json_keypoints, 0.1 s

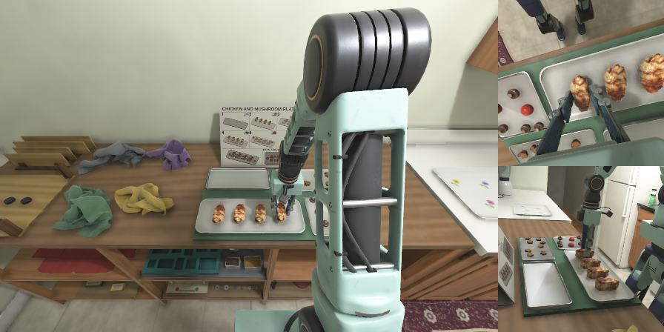R 432 15 943, 0 0 -100, 0 100 0, 39. Base. Camera 3 135 1569, 73 0 -68, 1 -100 0
{"arm": {"points": [432.2, 15.5, 1063.2, 432.2, -14.2, 943.3, 432.0, 44.6, 943.1]}, "base": [0.0, 0.0, 0.000]}

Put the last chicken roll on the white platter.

{"arm": {"points": [431.9, 15.5, 1054.2, 432.2, -13.9, 934.3, 432.0, 44.3, 934.1]}, "base": [-0.2, 0.0, 0.000]}
